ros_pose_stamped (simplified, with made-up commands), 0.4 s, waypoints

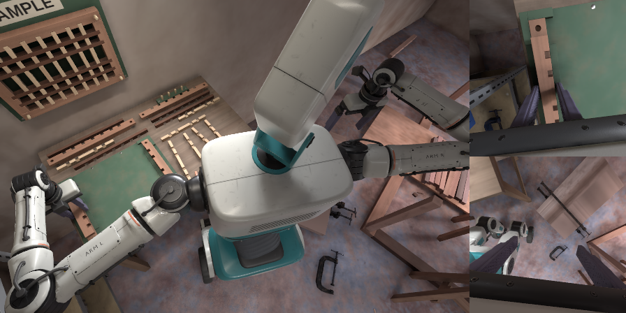R 225 -370 1039, 0 0 -100, 0 -100 0, 128. L 191 600 830, 0 0 -100, 41 -91 0, 37. Base. Camera -162 194 1729, 45 -19 -87, -24 -97 9
right_pose: {position: {x: 0.2251, y: -0.3697, z: 1.0386}, orientation: {x: 1.000, y: 0.000, z: 0.001, w: 0.000}}
right_gripper: {position: 0.1280}
left_pose: {position: {x: 0.1907, y: 0.6003, z: 0.8304}, orientation: {x: 0.977, y: 0.212, z: 0.001, w: 0.001}}
left_gripper: {position: 0.0374}
base: {forward: 0.0000, left: 0.0000, turn_left: 0.000}

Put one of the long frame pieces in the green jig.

right_pose: {position: {x: 0.2251, y: -0.3698, z: 1.0386}, orientation: {x: 1.000, y: 0.000, z: 0.001, w: 0.000}}
left_pose: {position: {x: 0.2118, y: 0.5954, z: 0.8657}, orientation: {x: 0.961, y: 0.277, z: -0.012, w: 0.012}}
